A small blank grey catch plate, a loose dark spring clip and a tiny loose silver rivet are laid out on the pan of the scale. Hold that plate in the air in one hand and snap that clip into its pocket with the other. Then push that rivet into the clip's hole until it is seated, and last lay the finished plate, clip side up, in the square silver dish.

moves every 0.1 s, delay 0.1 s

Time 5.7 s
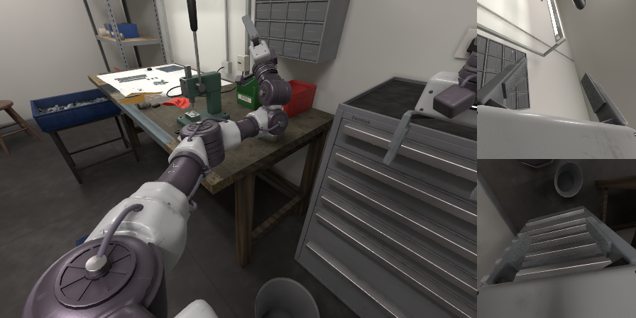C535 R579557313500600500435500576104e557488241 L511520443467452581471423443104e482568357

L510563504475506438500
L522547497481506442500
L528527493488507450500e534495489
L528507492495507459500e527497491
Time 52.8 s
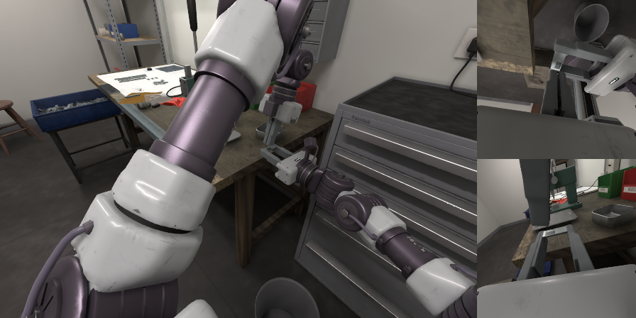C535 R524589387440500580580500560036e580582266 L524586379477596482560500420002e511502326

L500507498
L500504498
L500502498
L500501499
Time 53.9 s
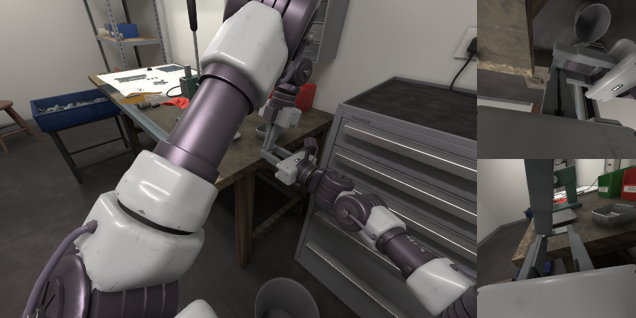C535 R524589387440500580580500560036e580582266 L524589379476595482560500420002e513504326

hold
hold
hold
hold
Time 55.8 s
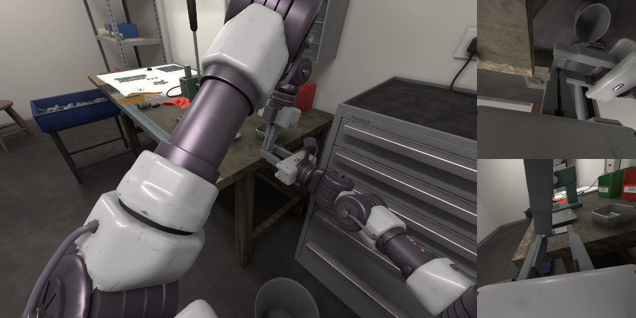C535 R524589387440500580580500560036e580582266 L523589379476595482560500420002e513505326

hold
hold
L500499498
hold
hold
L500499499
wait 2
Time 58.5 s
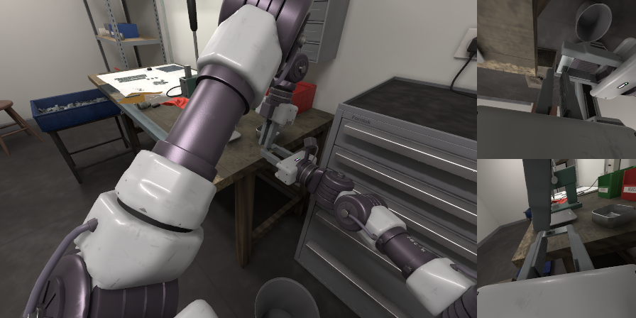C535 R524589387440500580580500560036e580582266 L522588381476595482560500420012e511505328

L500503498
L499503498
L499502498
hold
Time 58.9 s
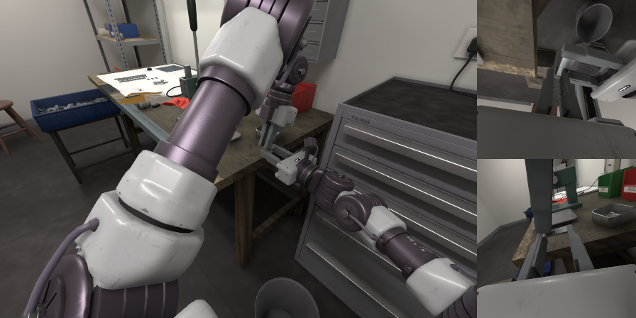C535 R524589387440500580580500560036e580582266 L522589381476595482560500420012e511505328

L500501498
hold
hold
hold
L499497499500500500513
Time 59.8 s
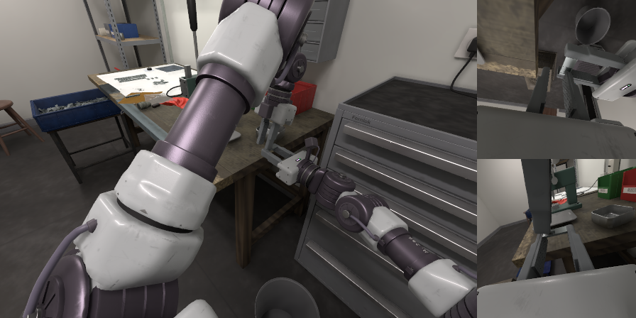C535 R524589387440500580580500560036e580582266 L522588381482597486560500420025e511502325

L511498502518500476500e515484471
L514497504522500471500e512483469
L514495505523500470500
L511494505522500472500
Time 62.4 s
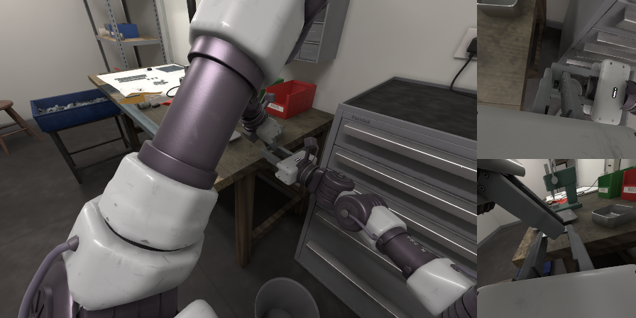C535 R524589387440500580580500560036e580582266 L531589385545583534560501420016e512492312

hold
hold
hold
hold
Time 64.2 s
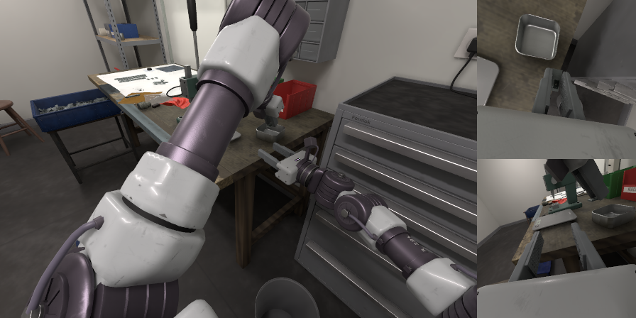C535 R524589387440500580580500560052e580582266 L536588423535583543578500437016e510509332

L506523546501491499500e486559537
L504520536501493499500e481555533
L502515524501495500500
L501508514
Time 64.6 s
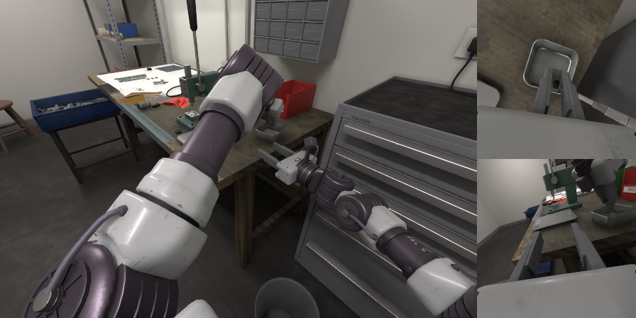C536 R524589387440500580580500560052e580582266 L538599444529583548585500448016e504534348

hold
hold
hold
hold
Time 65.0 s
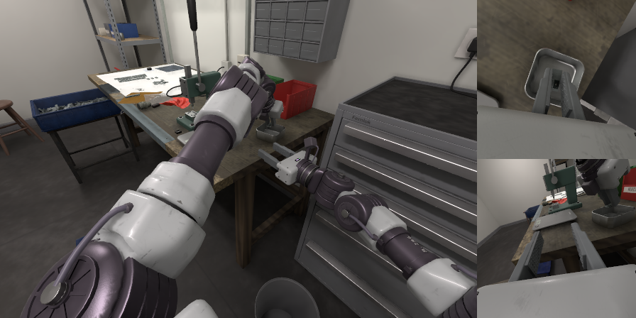C535 R524589387440500580580500560052e580582266 L539600447528583549586501449016e502537350

hold
L499499496
L499499495
hold
hold
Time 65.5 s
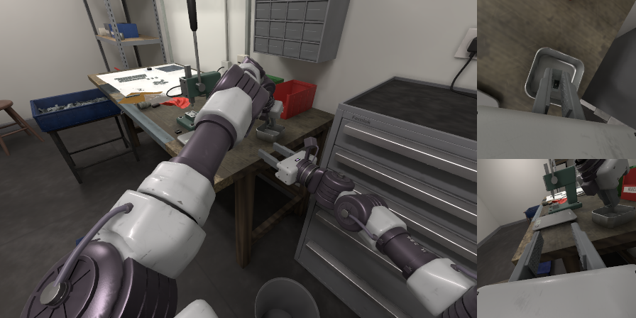C535 R524589387440500580580500560052e580582266 L538600446528583549586501449016e503536349

hold
L499506497500499499500
L500514498
L500519498
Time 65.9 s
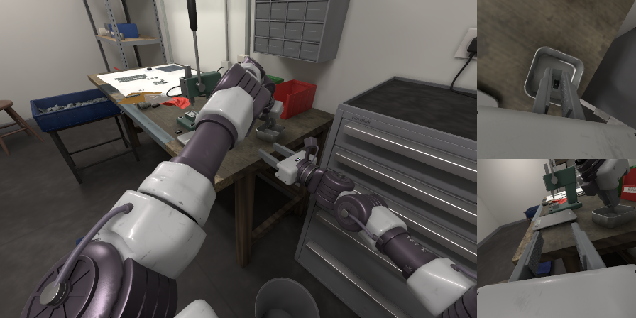C535 R524589387440500580580500560052e580582266 L538601446528583549586500449016e503537349

L500519498
L499516497
L499513497
L499510497
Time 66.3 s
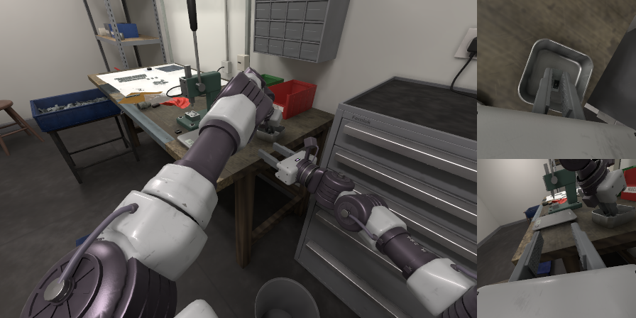C536 R524589387440500580580500560052e580582266 L539609447529582549586500450016e504541350

L500506497
L500502498
L500501497
L499500497
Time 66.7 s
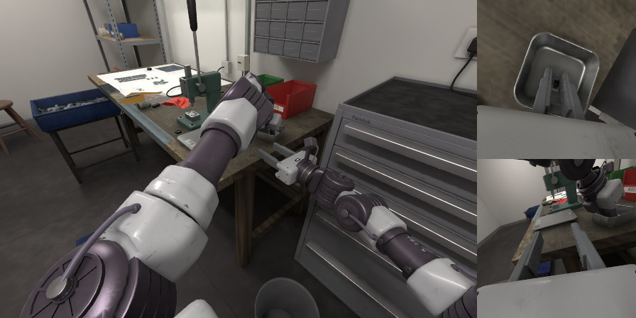C535 R524589387440500580580500560052e580582266 L539612446529583549586500450016e505542350

hold
hold
L499500498500500500510
L499499498500500500505
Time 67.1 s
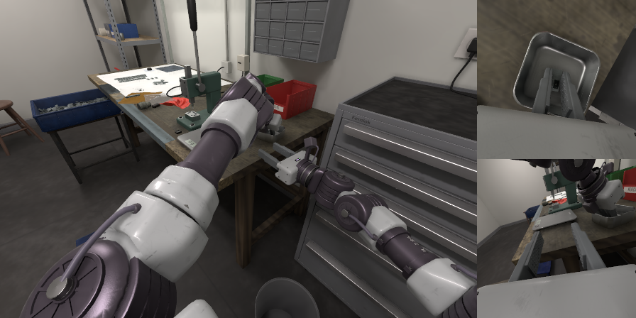C535 R524589387440500580580500560052e580582266 L539612447529582549586500450016e505543350

hold
L499500497
hold
L500497497
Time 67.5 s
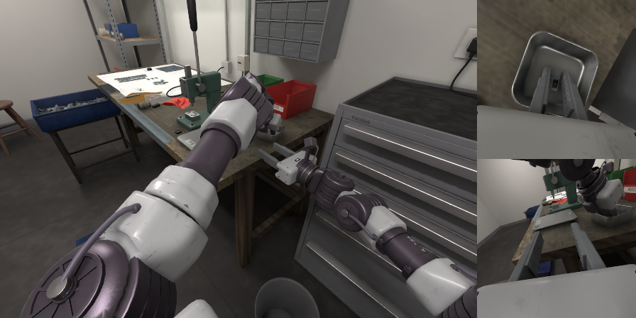C535 R524589387440500580580500560052e580582266 L539612447529582549586500450021e505542350

L500492497
L500484498
L499476497
L497463493
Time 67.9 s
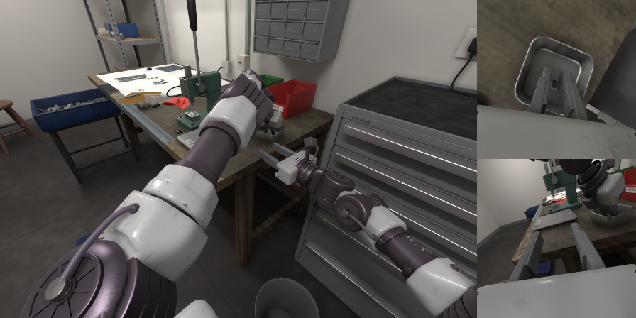C536 R524589387440500580580500560052e580582266 L538607447529582549586500450021e504540350

L495452488
L493447485
L492452483
L493466486
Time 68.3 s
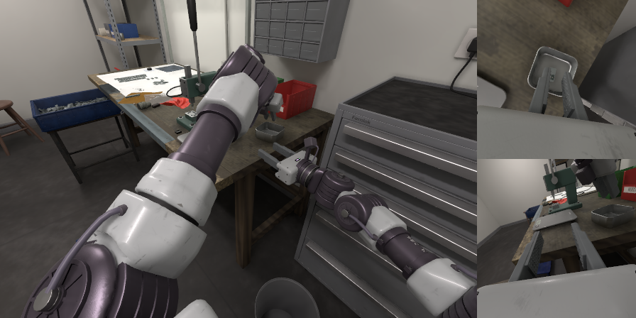C535 R524589387440500580580500560052e580582266 L536590443529582549586500450021e505529346

L496478491
L498490495
L499496497
hold
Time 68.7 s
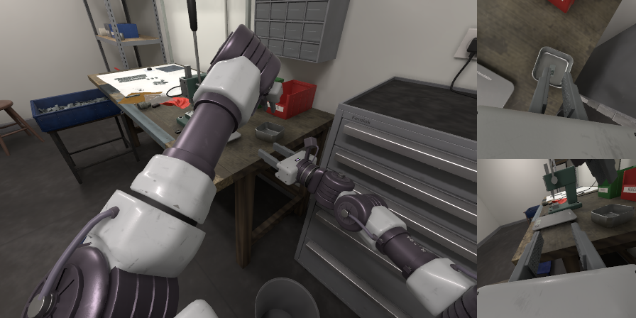C535 R524589387440500580580500560052e580582266 L535583440528583549586500450021e505521342

hold
hold
hold
L500498498
L501498499
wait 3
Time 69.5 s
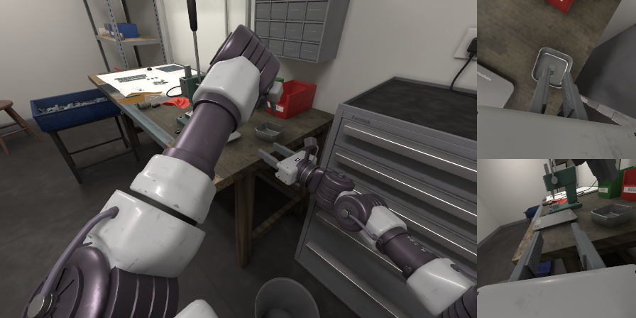C535 R524589387440500580580500560052e580582266 L535582441529582549586500450021e505521343

hold
hold
hold
hold
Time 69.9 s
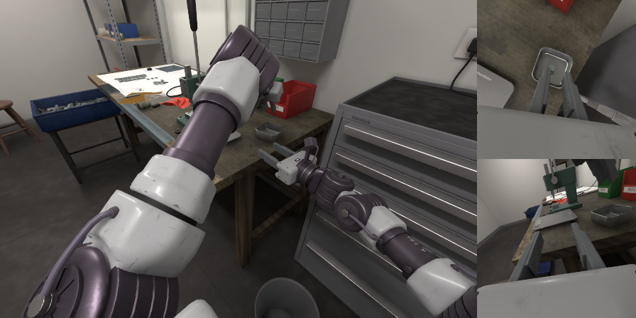C535 R524589387440500580580500560052e580582266 L535582441529582549586500450021e505521343

hold
hold
hold
hold
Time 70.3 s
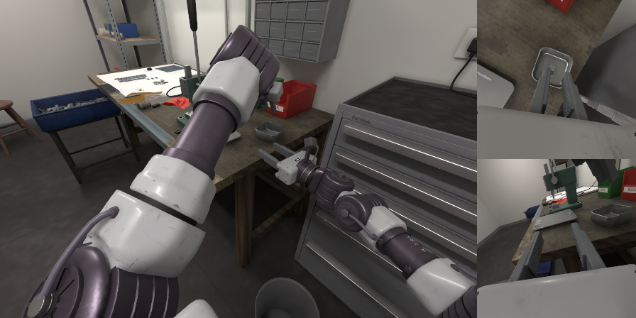C535 R524589387440500580580500560052e580582266 L535583441529583549586500450021e505521343

done
